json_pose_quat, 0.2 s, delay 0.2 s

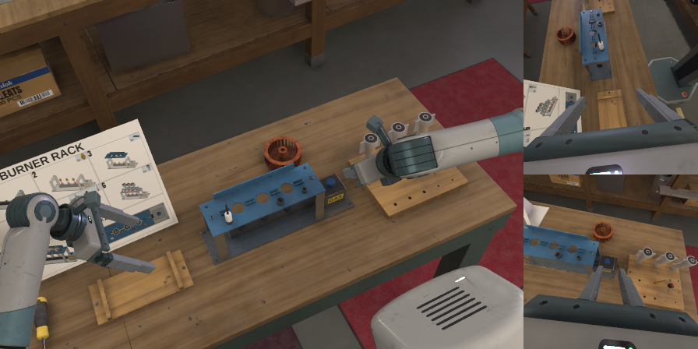R 593 -220 210, 60 3 -80, 5 -100 0, 38. L 633 297 197, 0 -56 -83, -100 0 0, 120. Base. Camera -32 235 1162, 58 -21 -78, -41 -91 -6
{"right": {"position": [0.593, -0.220, 0.210], "rotation": [0.008, -0.948, -0.023, -0.317], "gripper": 0.038}, "left": {"position": [0.633, 0.297, 0.197], "rotation": [0.208, 0.676, -0.676, 0.207], "gripper": 0.120}, "base": [0.000, 0.000, 0.000]}

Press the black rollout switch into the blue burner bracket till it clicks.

{"right": {"position": [0.597, -0.356, 0.169], "rotation": [0.005, -0.947, -0.012, -0.322]}}
